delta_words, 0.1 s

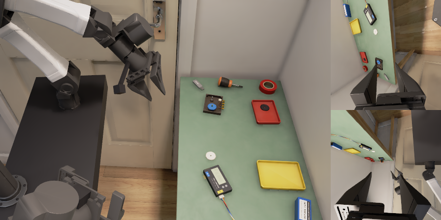R -118 563 242, 40 52 76, -89 0 47, 75. L -24 617 606, 59 81 -6, -80 59 7, 48. Camera 1556, 0 75 66, 100 -1 0

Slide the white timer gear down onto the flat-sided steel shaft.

L right 21 down 9 near 15 tipaway 7 cw 12 tipright 3
